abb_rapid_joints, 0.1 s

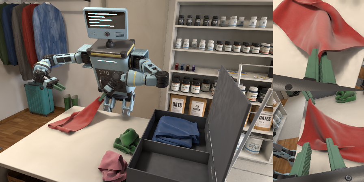R joints 93 72 -84 105 -30 60 -89, 431 -230 1003, -6 92 -40, 100 8 1, 29. L joints 100 48 -92 137 -126 57 13, 395 66 950, 34 -52 -79, -94 -20 -27, 3. Torso joints 444. Base. Camera 1453 667 1467, -90 -28 -35, -31 95 4
T_ROB_R: MoveAbsJ [93.3,72.3,-83.5,104.9,-30.0,59.6,-88.6], vmax, fine, tool0;
T_ROB_R: g_MoveTo 28.8;
T_ROB_L: MoveAbsJ [100.2,48.1,-91.6,136.9,-126.2,57.2,13.0], vmax, fine, tool0;
T_ROB_L: g_MoveTo 2.8;
Set_torso [444.2];
Set_base [0.0,0.0,0.0];

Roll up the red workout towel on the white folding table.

T_ROB_R: MoveAbsJ [89.8,73.4,-82.5,105.4,-24.9,58.4,-93.4], vmax, fine, tool0;
T_ROB_L: MoveAbsJ [101.9,51.7,-88.5,134.2,-114.3,50.2,6.0], vmax, fine, tool0;
T_ROB_L: g_MoveTo 0.0;
Set_base [0.0,-0.1,0.0];
